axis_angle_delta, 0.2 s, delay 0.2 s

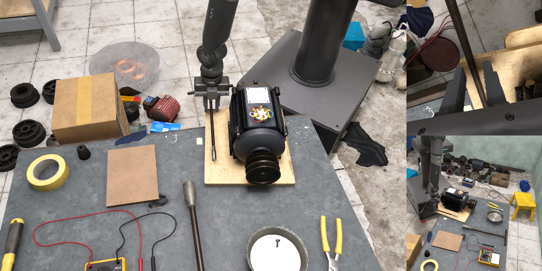R 535 -158 36, 5 4 -100, -61 79 0, 26. Camera 1180 293 871, -50 -38 -78, -59 81 -1

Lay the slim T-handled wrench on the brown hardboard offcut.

position: 0.0 0.0 -0.4
